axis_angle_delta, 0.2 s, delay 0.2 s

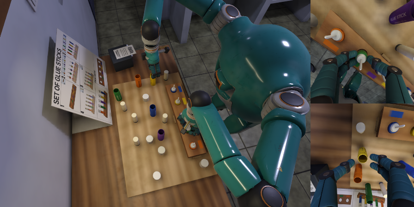R 446 -157 111, 0 1 -100, -17 98 1, 36, tips 0 -27 145, 12 26 146, -12 26 146. L 352 150 61, 0 0 -100, 64 -77 0, 22, tips 0 19 145, 12 -20 147, -12 -19 146. Base. Camera 545 392 780, -9 -48 -87, -98 22 -1

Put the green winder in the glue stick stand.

right position: 0.0 0.0 0.0; gripper: 3.6; thumb: 0.0 0.0 0.0; index: 0.0 0.1 0.0; middle: 0.0 0.0 0.0
left position: 0.1 0.0 -0.2; rotation: -0.53 0.82 0.21 0.1; gripper: 0.7; thumb: 0.0 -1.0 -0.4; index: 0.0 0.8 -0.3; middle: 0.0 0.9 -0.3
